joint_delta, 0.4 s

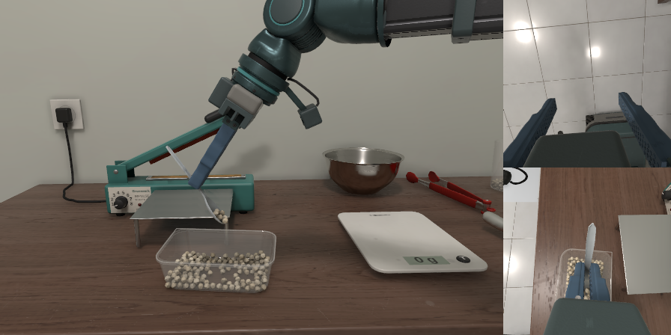R joints 31 43 43 15 -60 -28, 599 -435 152, 55 -7 -84, -12 -99 0, 6. L joints 0 203 139 0 -90 0, 794 170 113, 0 0 -100, 0 -100 0, 80. Torso joints 612. Camera 528 12 277, 0 -97 -24, -100 1 -2

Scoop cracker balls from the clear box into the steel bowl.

R506494494520524485494
